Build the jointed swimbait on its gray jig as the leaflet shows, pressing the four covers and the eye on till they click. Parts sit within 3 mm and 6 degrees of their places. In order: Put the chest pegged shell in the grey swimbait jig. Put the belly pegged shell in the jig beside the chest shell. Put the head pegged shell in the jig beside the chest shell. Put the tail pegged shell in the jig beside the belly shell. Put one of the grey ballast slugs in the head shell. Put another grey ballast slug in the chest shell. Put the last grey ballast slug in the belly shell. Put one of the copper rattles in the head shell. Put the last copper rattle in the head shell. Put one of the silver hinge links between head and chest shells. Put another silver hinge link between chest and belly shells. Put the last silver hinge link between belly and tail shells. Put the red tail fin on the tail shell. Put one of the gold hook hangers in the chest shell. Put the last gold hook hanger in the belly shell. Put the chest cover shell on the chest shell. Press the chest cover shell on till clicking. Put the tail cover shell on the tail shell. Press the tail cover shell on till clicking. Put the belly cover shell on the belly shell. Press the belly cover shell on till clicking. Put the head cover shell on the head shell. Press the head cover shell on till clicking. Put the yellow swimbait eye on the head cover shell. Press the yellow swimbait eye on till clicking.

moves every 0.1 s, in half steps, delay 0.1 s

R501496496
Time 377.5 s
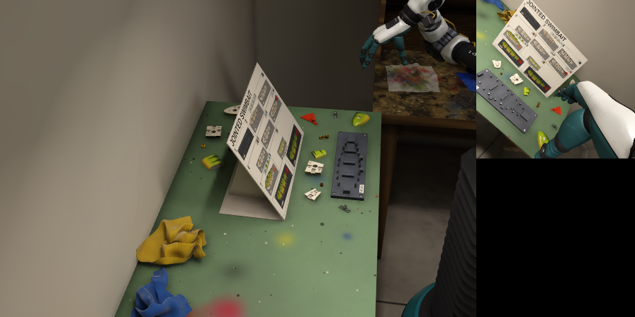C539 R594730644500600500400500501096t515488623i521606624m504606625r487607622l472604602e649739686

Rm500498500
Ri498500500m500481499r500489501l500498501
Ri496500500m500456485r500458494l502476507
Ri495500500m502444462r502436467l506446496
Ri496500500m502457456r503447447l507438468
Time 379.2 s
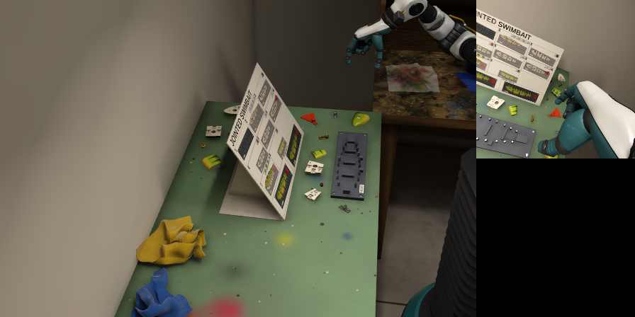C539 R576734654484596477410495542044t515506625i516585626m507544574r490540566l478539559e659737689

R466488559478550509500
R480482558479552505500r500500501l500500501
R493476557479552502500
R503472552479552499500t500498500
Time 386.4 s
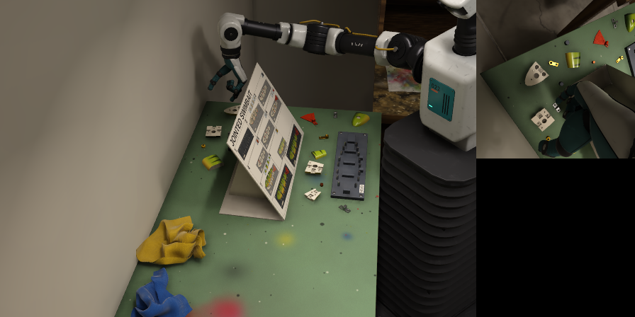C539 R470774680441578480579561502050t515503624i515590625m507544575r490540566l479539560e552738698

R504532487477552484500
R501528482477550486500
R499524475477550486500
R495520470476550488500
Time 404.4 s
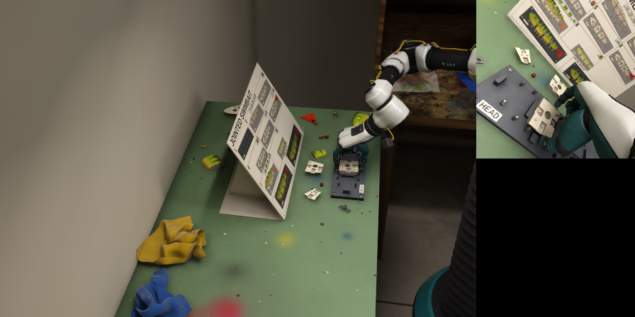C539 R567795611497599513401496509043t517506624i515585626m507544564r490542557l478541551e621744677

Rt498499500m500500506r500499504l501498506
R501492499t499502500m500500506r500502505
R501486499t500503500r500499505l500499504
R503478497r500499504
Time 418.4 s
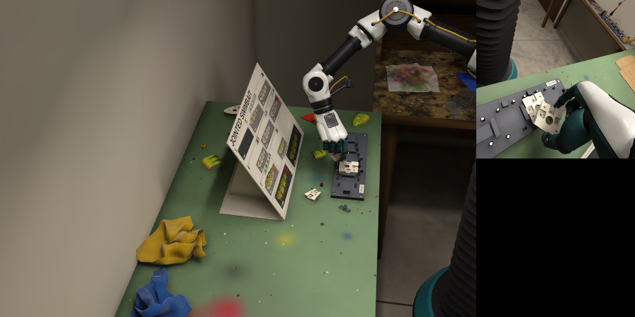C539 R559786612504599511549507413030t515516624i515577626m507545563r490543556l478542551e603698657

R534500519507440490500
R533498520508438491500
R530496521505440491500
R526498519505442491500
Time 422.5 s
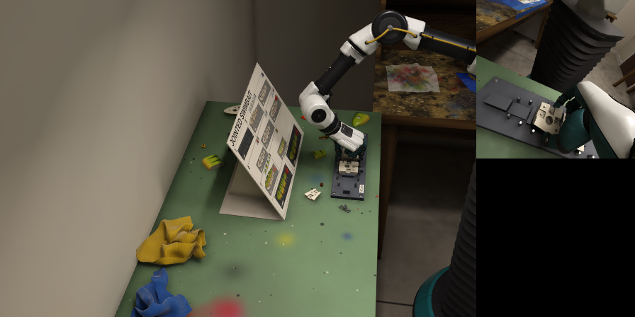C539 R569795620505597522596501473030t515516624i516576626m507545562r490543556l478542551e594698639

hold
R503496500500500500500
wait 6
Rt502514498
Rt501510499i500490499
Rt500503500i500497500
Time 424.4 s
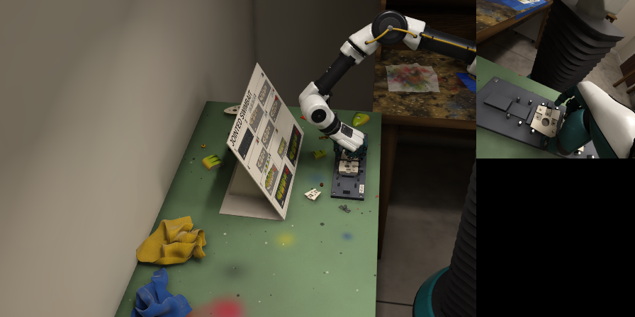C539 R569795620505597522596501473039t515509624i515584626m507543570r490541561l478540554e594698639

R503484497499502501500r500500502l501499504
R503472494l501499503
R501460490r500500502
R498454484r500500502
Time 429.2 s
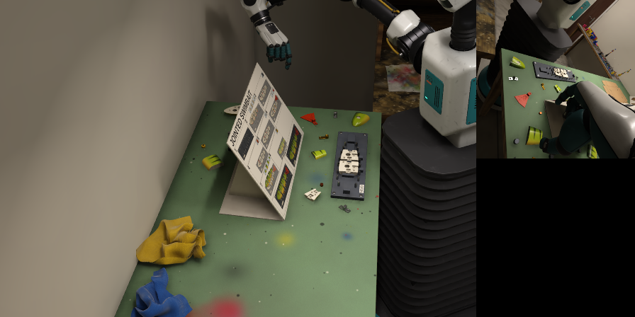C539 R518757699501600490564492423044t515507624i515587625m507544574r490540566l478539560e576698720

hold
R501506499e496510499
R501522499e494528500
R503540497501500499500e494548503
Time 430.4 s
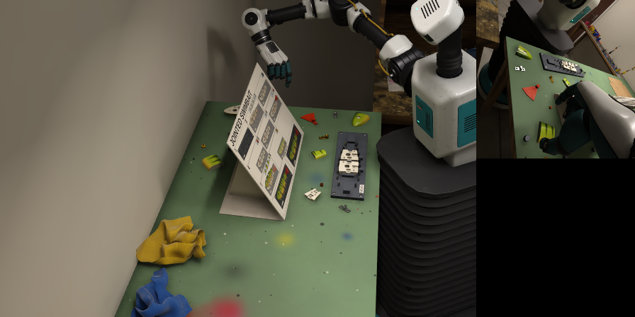C539 R518773699500599490564492423044t515507624i515587625m507544574r490540566l478539560e576721723

R506498497
hold
R500500497
R483506498500510503500
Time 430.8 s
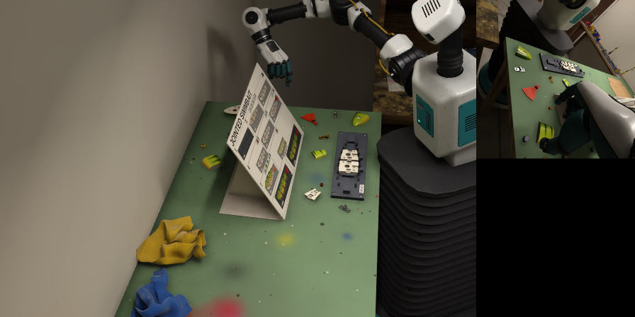C539 R518774699501600490564492423044t515507624i515587625m507544574r490540566l478539560e576721723

R460512495500520506500
R436522494502532510500
R419528492502538513500
R411534492502542513500
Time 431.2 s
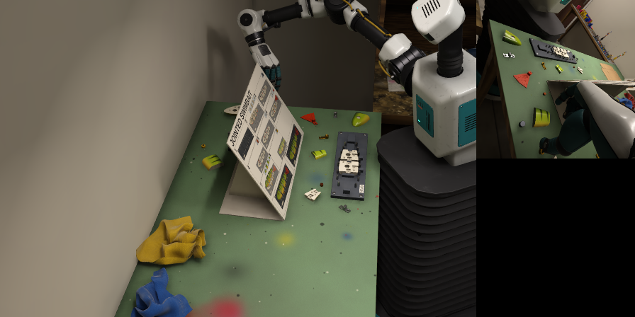C539 R505778698493599491547495412044t515507624i515587625m507544574r490540566l478539560e570718718

R408538489502544513500
R409532491502542513500
R414526492502540513500
R435526493503532511500
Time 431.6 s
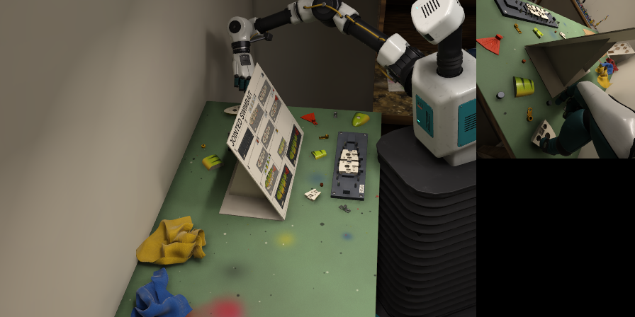C539 R485786696484599496519499402044t515507624i515587625m507544574r490540566l478539560e560718710

R459532497502522510500
R482522499500510506500
hold
hold
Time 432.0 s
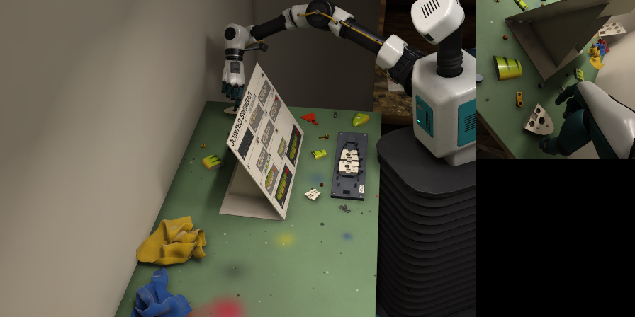C539 R479791696481598498510500400044t515507624i515587625m507544574r490540566l478539560e557720708

hold
hold
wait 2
R506496497
hold
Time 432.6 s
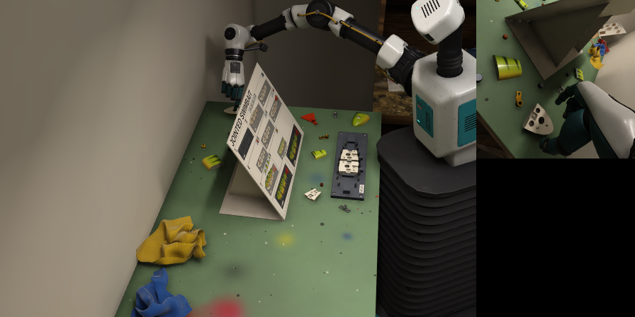C539 R479791696480598498510500400044t515507624i515587625m507544574r490540566l478539560e557720708

hold
hold
R504506498
R506516500
R506524500
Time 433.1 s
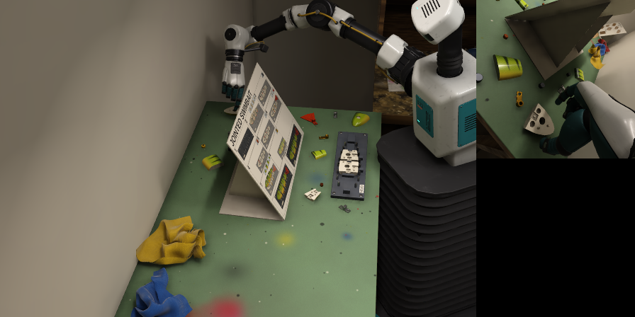C539 R479793696480598498510500400044t515507624i515587625m507544574r490540566l478539560e557721708

R504528498500502500500
R504528498
R504524498
R503516500
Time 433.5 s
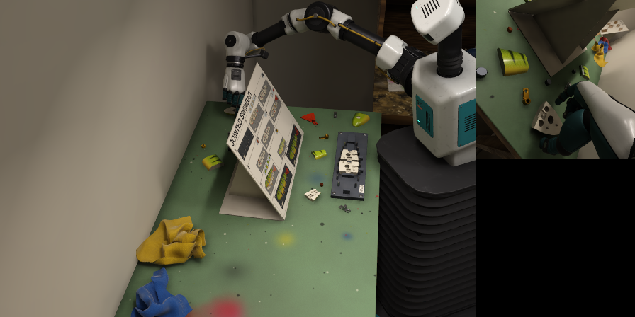C539 R480799696480598498509500400044t515507624i515587625m507544574r490540566l478539560e556723708

R503508500
R503502497
hold
R504496498
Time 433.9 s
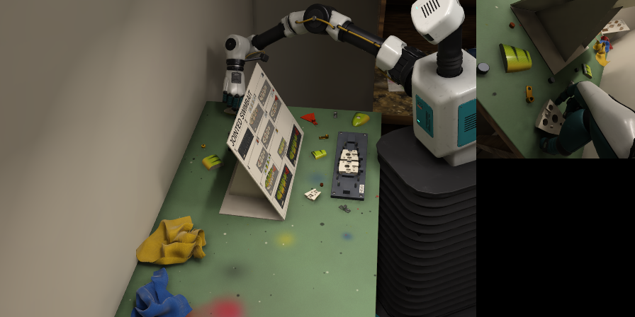C539 R479801696480598498509500400044t515507624i515587625m507544574r490540566l478539560e555724707

Rt500505500i499493500
hold
Rt500505500i500493500
Rt500504500i500495500
Rt500503500i500495500
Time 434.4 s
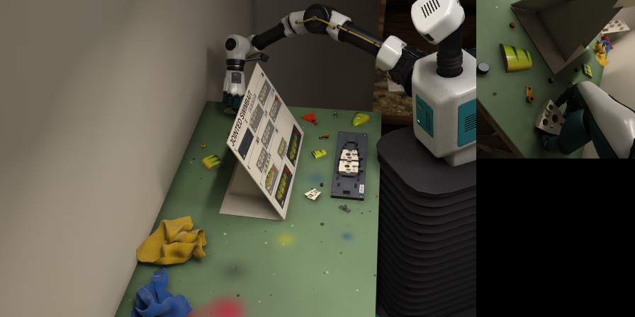C539 R479801696480598498509500400036t515511624i515580625m507544574r490540566l478539560e555724707

Rt500503500i500495500
Rt500503500i500495500
Rt500499500i500499500
Rt501504500i501497500l501500499
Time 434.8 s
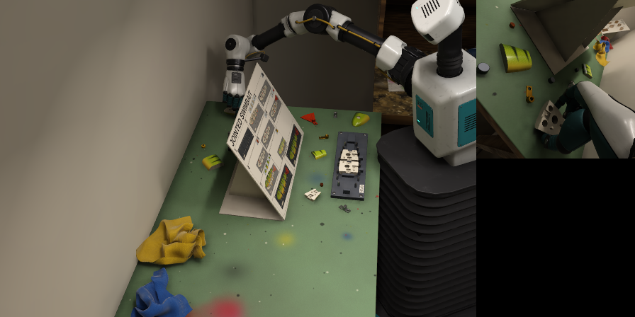C539 R479801696480598498509500400032t515513624i515576625m507544574r490540566l479539560e555724707

Rt501509499i501493499m500500497r500500497l501500497
hold
Rt500509499i500491499m500500497r500500497
Rt500509499i501491499m500500497r500500497l501500497
R504490498m500500497r500500497
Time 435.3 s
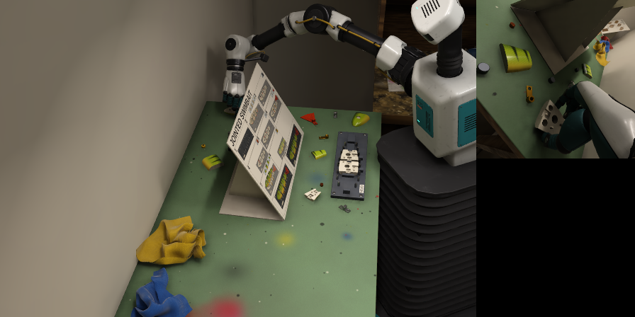C539 R479801696480598498509500400030t515515624i515575625m507544571r490540563l479539557e555724707

R504482498m500500497
R504470498m500500497r500500497l500500498
R503460497
R504454498m500500497r500501497l500501498
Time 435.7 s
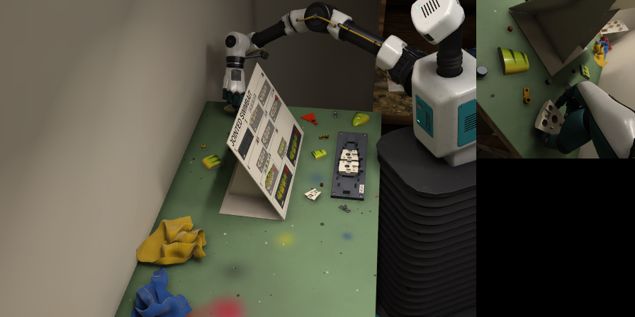C539 R479796696480598498509500400030t515515624i515575625m507544567r490539559l479539554e556722708

R504454498
R504468498m500500497l500501499
hold
Rm500501498r499501499l500501499
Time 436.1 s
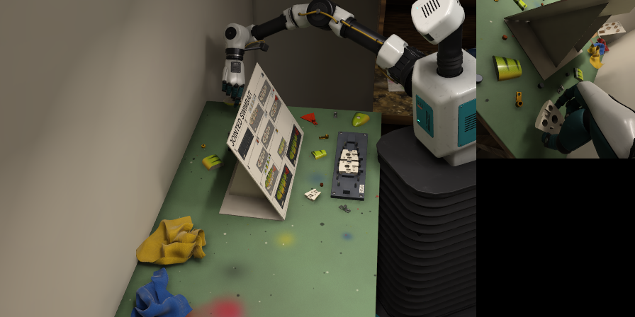C539 R479790696480598498509500400030t515515624i515575625m507544564r490540558l479540552e558720709

hold
R506492497500498500500
R518478495499494499500r500502499l500501499
R532460495497488497500
R558446492496478493500
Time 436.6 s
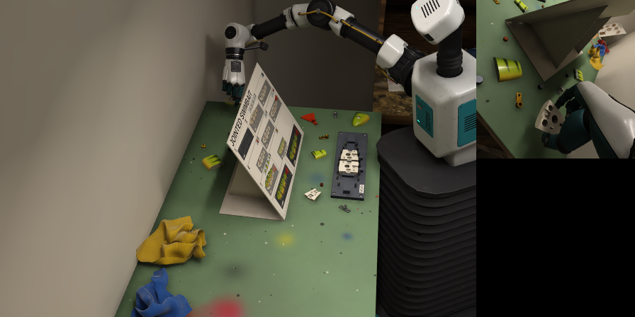C539 R481788696481598497512499401030t515515624i515575625m507545563r490542556l478541551e560718710

R579442490496468490500
R592444488496462490500
R596446486497460489500
R594448482498458487500
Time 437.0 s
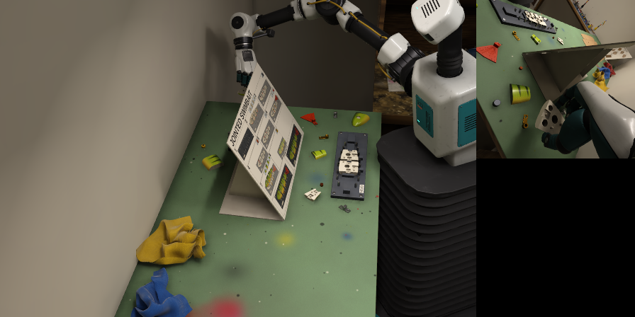C539 R497777694488599491534495406030t515515624i515575625m507545563r490543556l478542551e569716717

R591450477500458489500
R587452470503460491500
R581454464506464494500
R577454454508466500500
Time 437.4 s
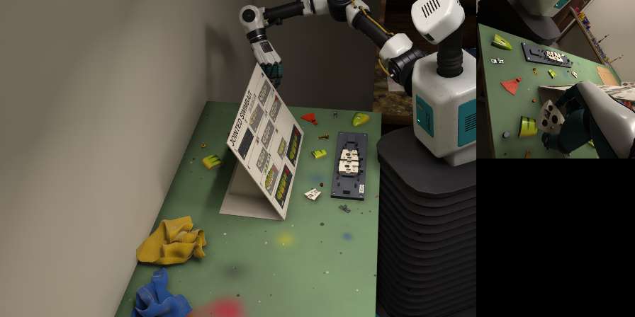C539 R515768689497599490559494420030t515515624i515575625m507545563r490543556l478542551e576716722

R574454443511466503500
R571458435513468507500
R568462432514472508500
R557472443513480510500
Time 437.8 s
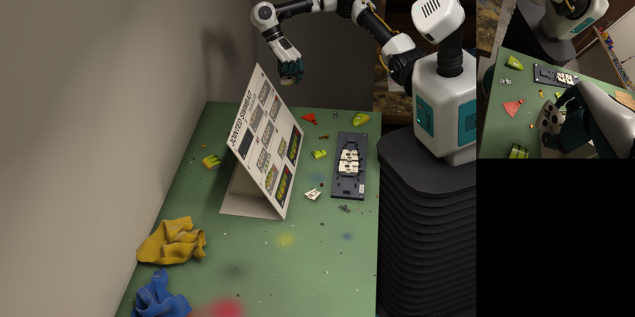C539 R530759677494600498577503436030t515515624i515575625m507545563r490543556l478542551e581712723

R543480458509486508500
R525490477
R510494493500498500500
R501498499
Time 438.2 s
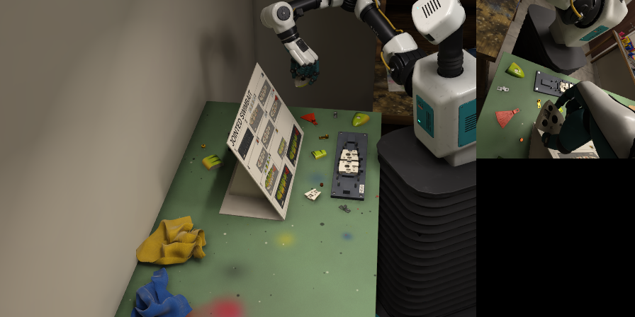C539 R537756670490599503581510443030t515515624i515575625m507545563r490543556l478542551e583709722

hold
Rt502508499 B500501500
B503507500
B508520500
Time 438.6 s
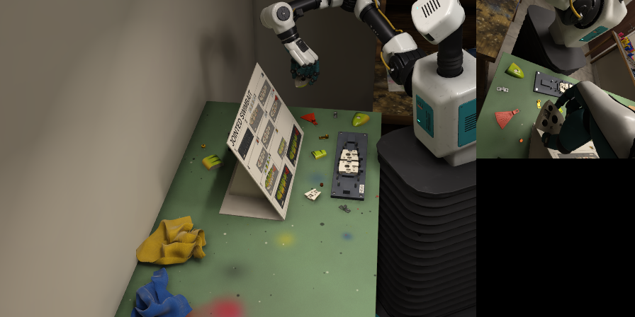C539 R537756670490599502581509443030t516515624i515575625m507545563r490543556l478542551e583709721

B513534499
B517546499
B520553499
Rt499509499 B522557499
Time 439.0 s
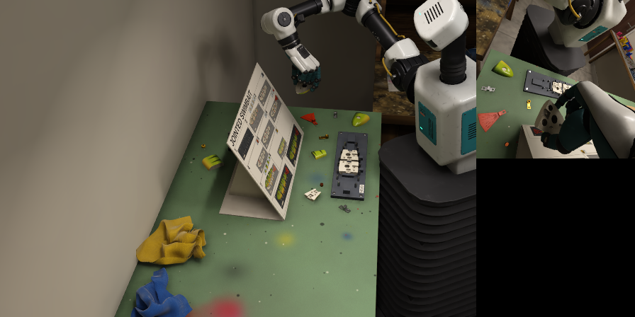C539 R537756654490599502581509443030t516515624i515575625m507545563r490543556l478542551e582708702

B521556499
B519549499
B515539499
B511527499
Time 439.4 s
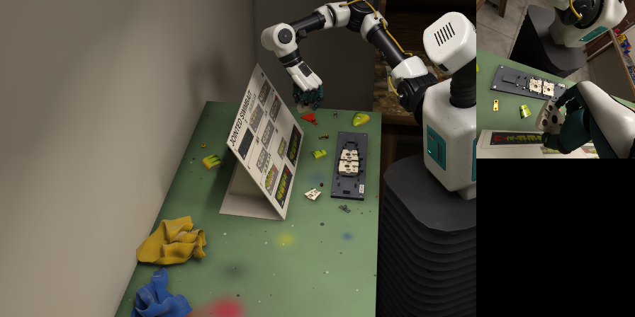C539 R536756629490599503581510442030t515515624i515575625m507545563r490543556l478542551e582710681

B505513500
hold
hold
hold
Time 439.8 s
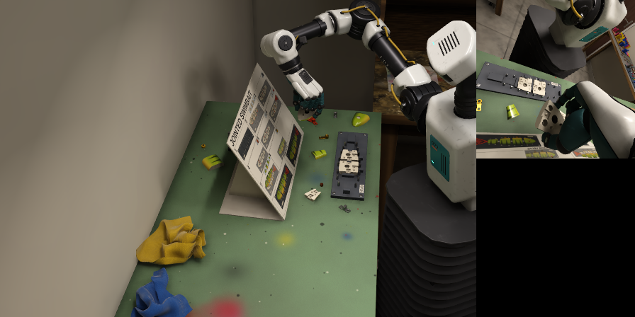C539 R536756625490599502581509442030t515515624i515575625m507545563r490543556l478542551e582710677

hold
hold
hold
hold
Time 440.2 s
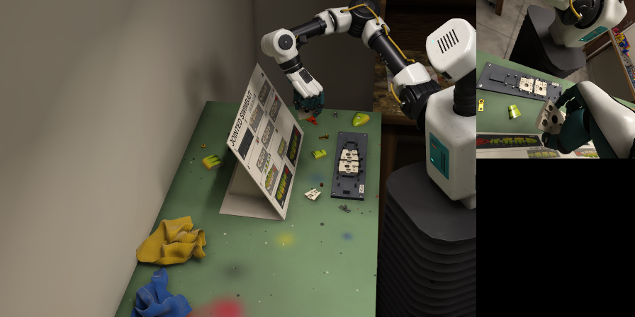C539 R536756625490599503581509442030t515515624i515575625m507545563r490543556l478542551e582709677

hold
R512512481499494499500
R526530461497486497500
R538548443497478497500
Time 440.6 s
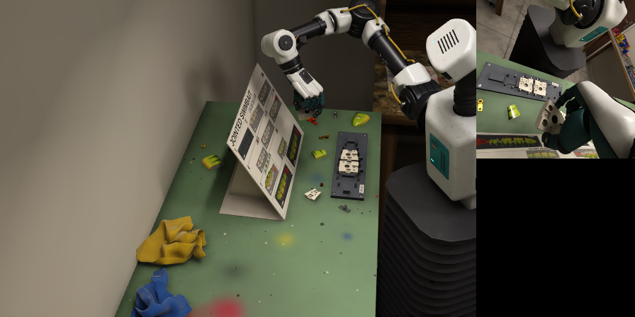C539 R537758623491600502583508445030t515515624i515575625m507545563r490543556l478542551e581708676

R547558434494474497500
R554564432490474496500
R556564435489476497500
R564564436484476499500
